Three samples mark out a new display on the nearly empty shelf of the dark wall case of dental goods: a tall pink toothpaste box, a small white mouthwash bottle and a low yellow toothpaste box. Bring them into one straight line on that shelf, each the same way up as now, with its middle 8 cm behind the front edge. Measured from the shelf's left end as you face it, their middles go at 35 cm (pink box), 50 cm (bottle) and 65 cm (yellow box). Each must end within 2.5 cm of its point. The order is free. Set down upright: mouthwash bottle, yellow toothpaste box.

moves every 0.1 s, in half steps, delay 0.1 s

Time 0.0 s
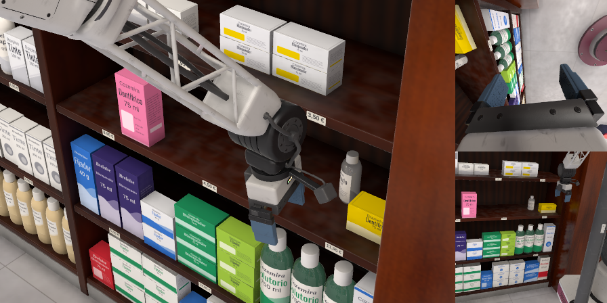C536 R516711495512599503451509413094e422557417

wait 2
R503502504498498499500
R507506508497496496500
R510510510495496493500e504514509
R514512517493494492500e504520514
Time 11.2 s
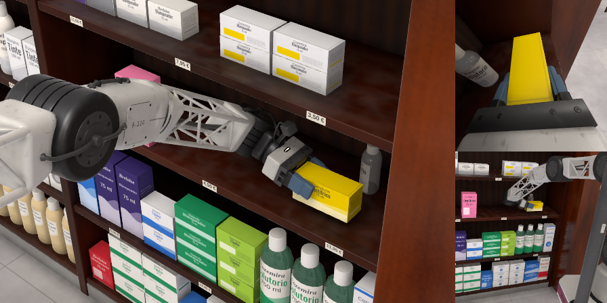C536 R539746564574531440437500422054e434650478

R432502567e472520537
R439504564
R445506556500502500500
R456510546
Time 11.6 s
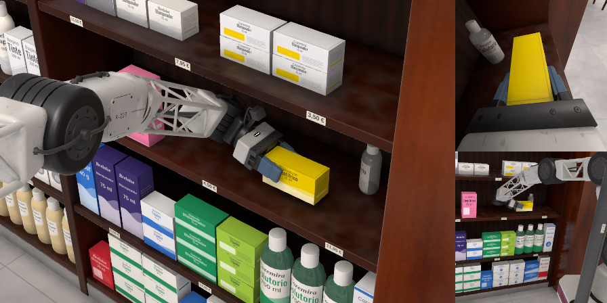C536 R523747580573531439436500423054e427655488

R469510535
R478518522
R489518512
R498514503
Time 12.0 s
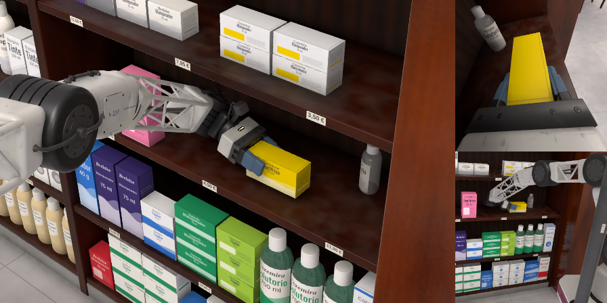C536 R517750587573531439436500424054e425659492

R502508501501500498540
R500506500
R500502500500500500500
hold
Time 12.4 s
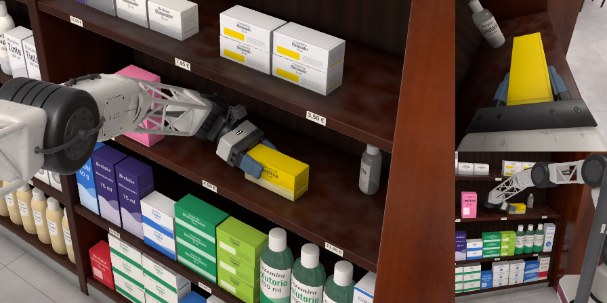C536 R517751587573531439436500424054e425659493

hold
hold
hold
hold
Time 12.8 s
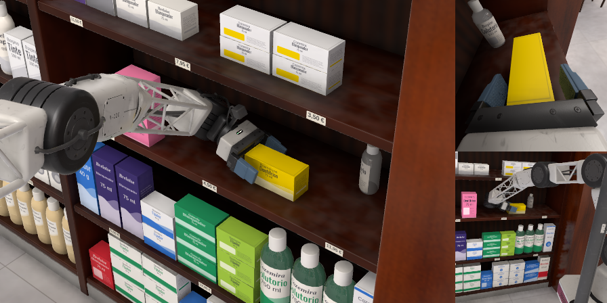C536 R517751587573531439436500424094e426659493

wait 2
R493500505500494500500
R487498511500486500500
R481496517500478500500e477486485
R476492519500470500500e471480479
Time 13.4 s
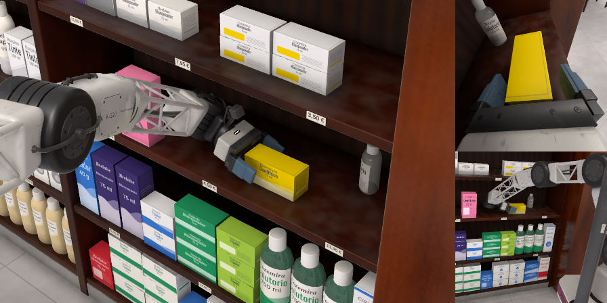C536 R515751588576531442439500421094e424658492

R473492519500466500500
R476488519500462500500
R481484514500460500500
R486480508500462500500
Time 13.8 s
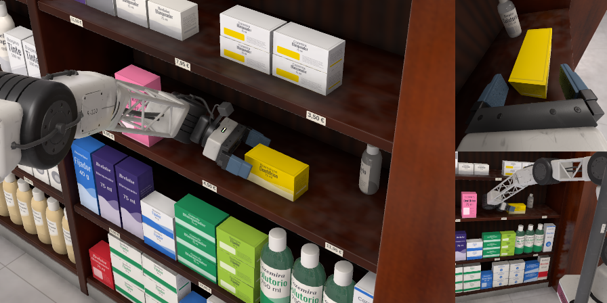C536 R510749592587531462460500408094e418652487

R498474503499466497500
R511472497499470497500
R527466485499474497500
R542462473500476496500e506468444
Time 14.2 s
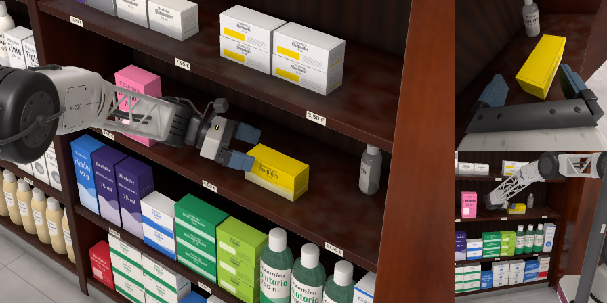C536 R510744593595529486485500401094e415644478

R555468455500472496500e511470431
R562476443500468496497
R571480434501466494500
R578486431501466494500
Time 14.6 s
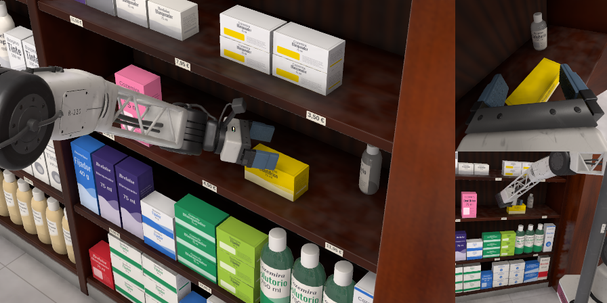C536 R521737584596526506506500400094e417636464

R585490435500466496500e533472434
R589494444501468498497e538478445
R584500460501474503500e537496459
R576508479497478505497e534512473
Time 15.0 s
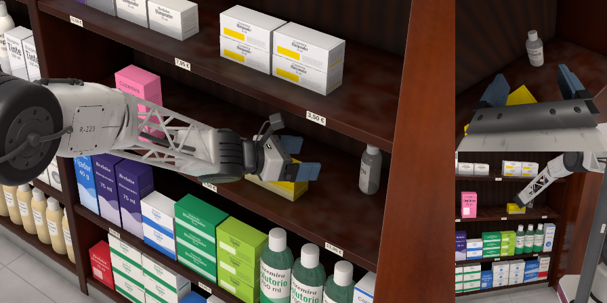C536 R539735571592523530531500405088e423631450

R571514501497480505500
R565520518497484505497
R552520522497490505500
R538514519498494503497
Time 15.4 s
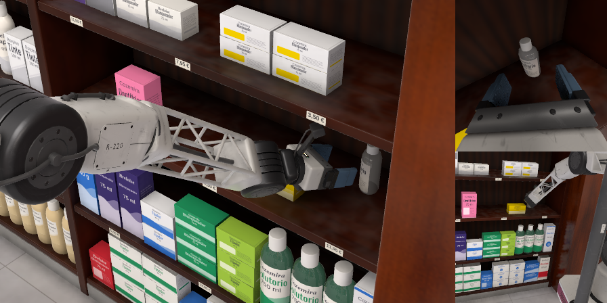C536 R554738570586527543545500411082e431635447

R518506513501496503500
R504502505500498500497
R499500502500500500500
R500500500500500500497
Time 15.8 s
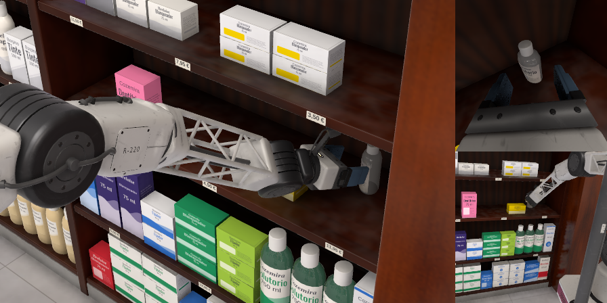C536 R559740573584529545548500412076e435638449

R502500501
R507504508499498502497
R514510515499496502500
R529512521499496502500
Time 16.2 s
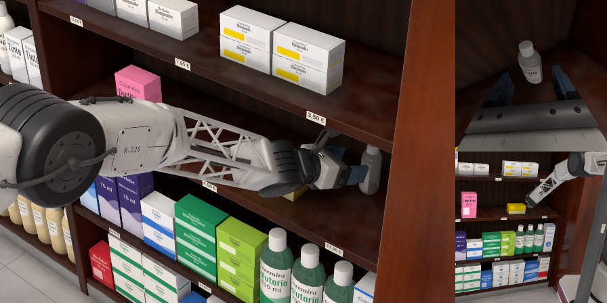C536 R560740574583530546548500413070e436639450

R541514525499498502497
R545516525
R542518524500500500497
R537514521
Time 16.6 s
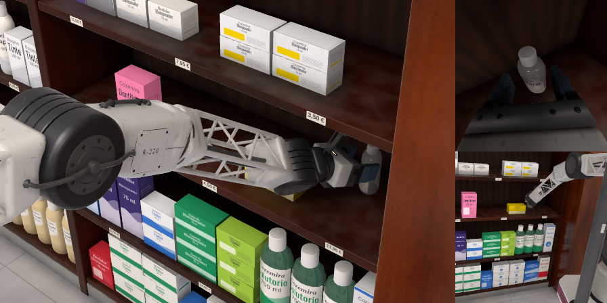C536 R568743578583531547550500413067e441643454

R530510517
R523508513
R515506511
R508502507
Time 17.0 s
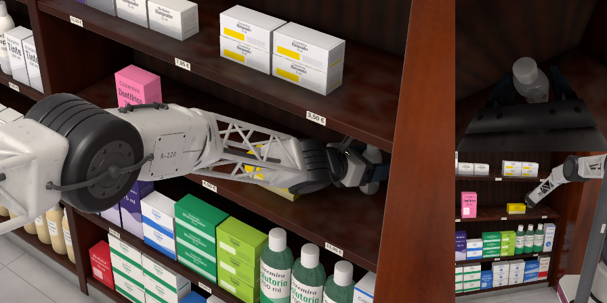C536 R575746582583531547550500413064e447648459

hold
hold
R500500500500500500497
R500500500500500500496
hold
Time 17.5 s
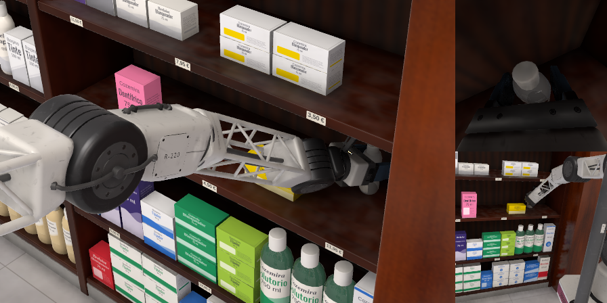C536 R576746583583531547550500413064e447649459

hold
R500500500500500500497
hold
R500500500500500500497
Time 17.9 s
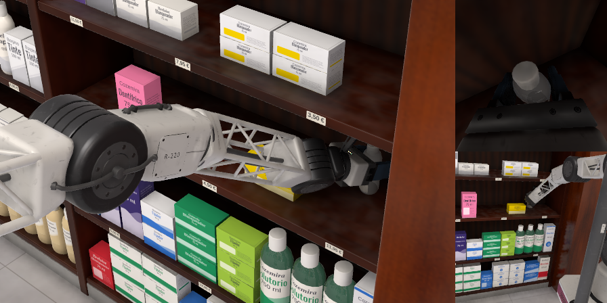C536 R576746583583531547550500413057e447649459

hold
R500500500500500500497
hold
R498500499500500500497
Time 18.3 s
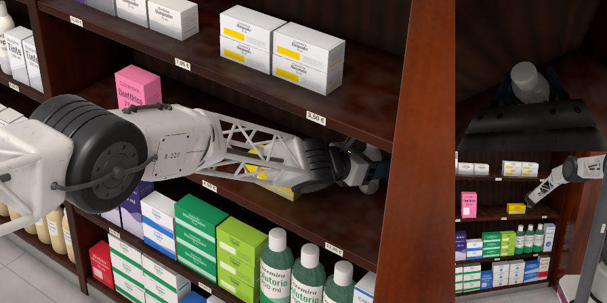C536 R576746583583531547550500413051e447649459

hold
R500498500
R500488500
R500478500
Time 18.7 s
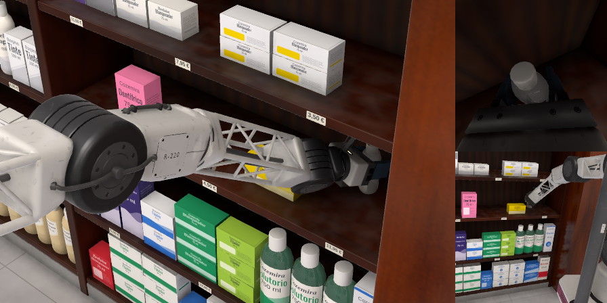C536 R575746583583531547550500413049e447648459

R500480500
hold
hold
hold
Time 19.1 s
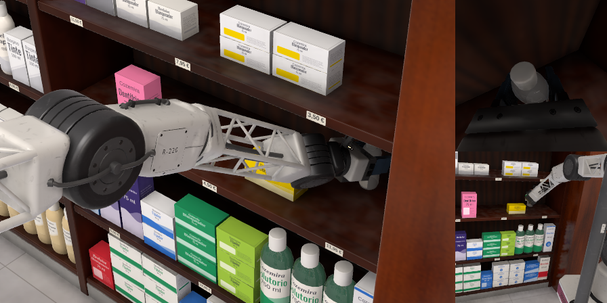C536 R575743583583531547550500413049e446646458

R491488504
R479476509500498500500
R459468520
R441470531500496500500
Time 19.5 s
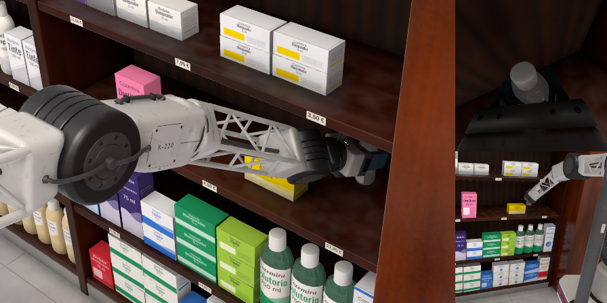C536 R571739585582531548550500414049e443643458

R427478539
R421484547500498500500
R420494553500498500500
R419496558e466496524
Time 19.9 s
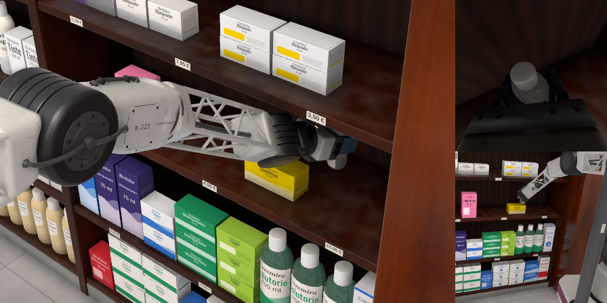C536 R554735595581531550552500415049e436638462

R421500559
R423498560
R423500560
R422498562
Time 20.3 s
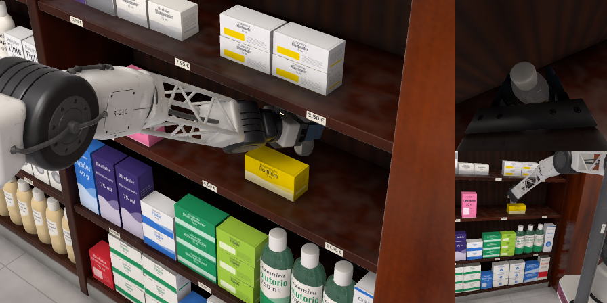C536 R539735606581531550552500415049e431637467

R423500560
R422500557
R422502545500504500500
R425500531500510500500
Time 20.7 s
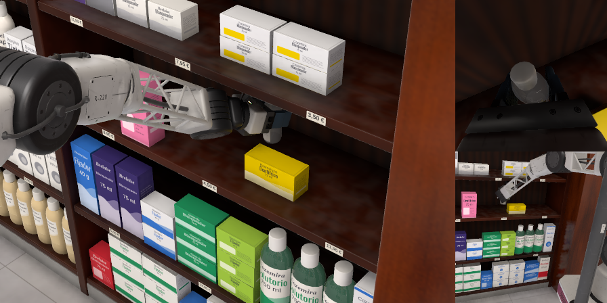C536 R520735620582531549551500414049e422636476

R430504511500514500500
R434510491500520500497
R438514467500526500508
R440522452500528500500e464496498
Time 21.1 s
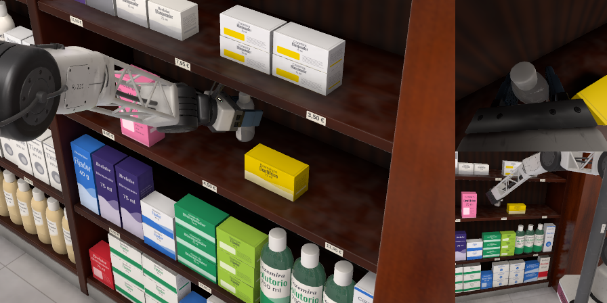C536 R507736620587531539541500409049e417635479

R451528452500526500500
R464530462500520500500
R480530475500512500500
R491526488
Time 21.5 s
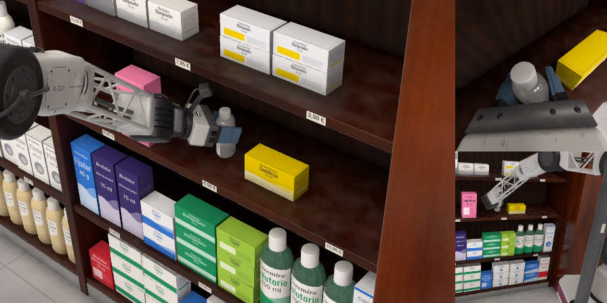C536 R498743610592531524525500403049e410634479

R497516496500502500500
R501510498
R500504500
hold
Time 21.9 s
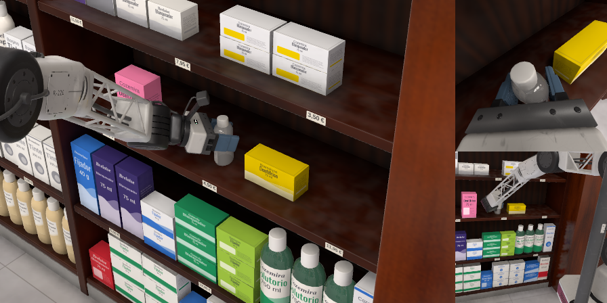C536 R497746609592531523524500403049e410636480

hold
hold
R500500500500500500525
hold
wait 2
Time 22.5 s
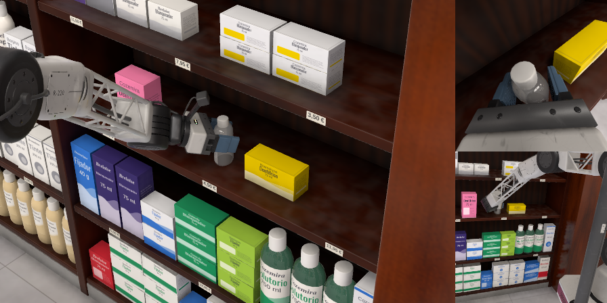C536 R497746609592531523524500403070e410636480

hold
hold
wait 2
R486498497
R470496492
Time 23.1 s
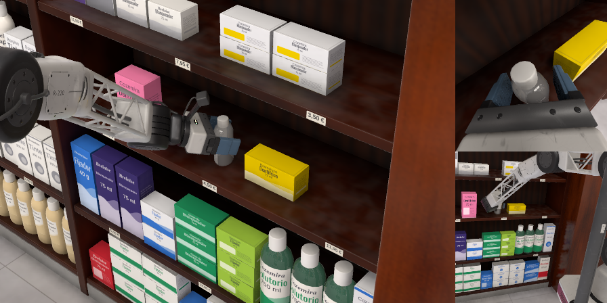C536 R497746609592531523524500403074e410636480

R450494488
R431494484500500500507
R412492481
R403492480499502502500e452478480
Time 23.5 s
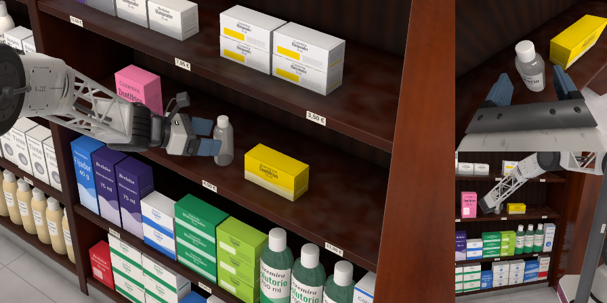C536 R484744607592530523524500403074e405633478

R399494484
R397496488500504500500
R396500494500504500500
R397500504500504500500
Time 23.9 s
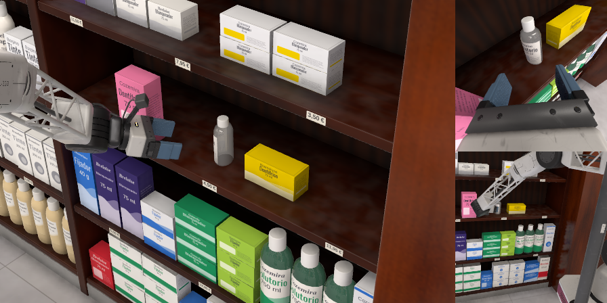C536 R459743603593531521522500402081e392628475

R399500517500504500500
R402502528499504502500e454512520
R408502542499506502500e458520529
R415504553499508502500e460526542
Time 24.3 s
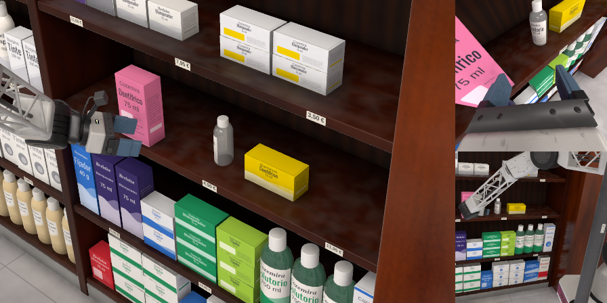C536 R440743608593531518519500402081e384628477

R428504563499508502500e467532550
R443504569501508503500
R461504570501510503500
R477504565499510502500
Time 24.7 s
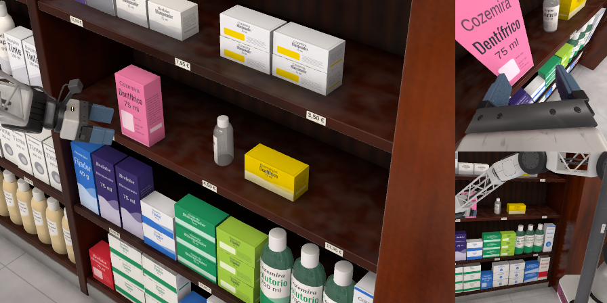C536 R425744623594533511512500401081e376637490

R493502553500508500500
R502502538500506500500
R503500520
R501500507
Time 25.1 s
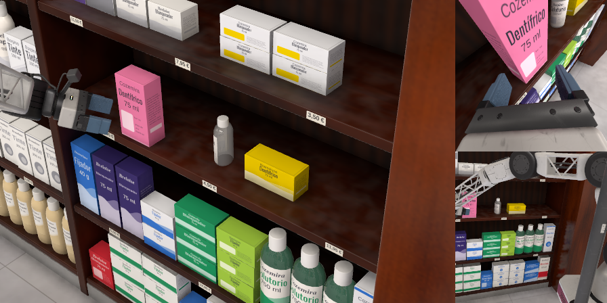C536 R424745632594533506507500400081e376642497

hold
hold
R505500507502506501497
R508502518501512503496
R513502530501518503500
